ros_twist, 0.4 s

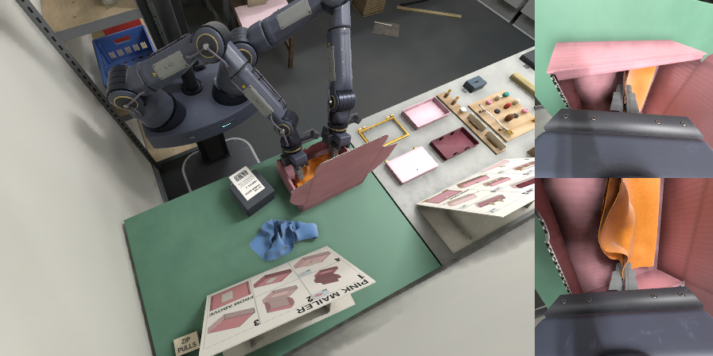R 478 227 860, 43 5 -90, 90 1 44, 3. L 476 363 870, 42 -24 -88, 91 1 42, 3. Base. Camera 855 -50 1754, -42 17 -89, 42 91 -3

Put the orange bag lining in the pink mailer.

right_twist: {linear: {x: -0.001, y: 0.001, z: 0.003}, angular: {x: 0.00, y: 0.00, z: 0.00}}
right_gripper: {position: 0.040}
left_twist: {linear: {x: 0.000, y: 0.001, z: 0.003}, angular: {x: 0.00, y: 0.00, z: 0.00}}
left_gripper: {position: 0.040}
cmd_vel: {linear: {x: 0.000, y: 0.000}, angular: {z: 0.000}}
